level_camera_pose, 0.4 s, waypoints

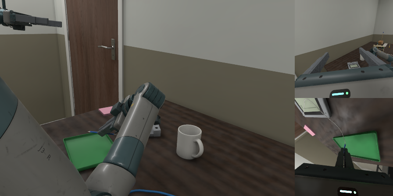R -145 382 686, -62 67 42, -20 38 -90, 3. L -398 30 967, 100 7 -1, 0 -10 -99, 128. Camera 444, 1 34 94, 100 -4 0
R464595421438567542480538410003 L401507492600507499500490401128

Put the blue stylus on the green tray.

R460604421434566536453502412000
